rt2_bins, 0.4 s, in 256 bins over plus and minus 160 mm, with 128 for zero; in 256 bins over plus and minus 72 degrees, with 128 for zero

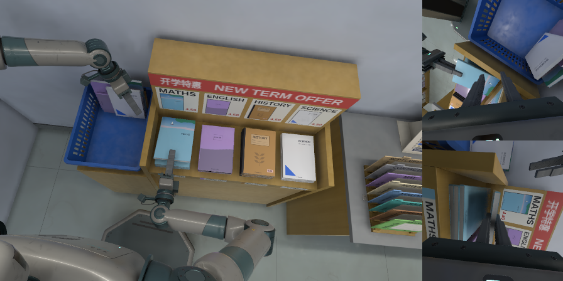R 480 -76 217, 96 12 -24, 24 2 97, 12. L 601 98 318, -16 -33 -93, 67 66 -35, 43. Base. Camera 194 -207 1248, 35 -1 -94, 21 -97 9

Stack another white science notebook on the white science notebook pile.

0 128 128 128 128 128 128 255 191 168 100 151 113 79 170 128 128 128
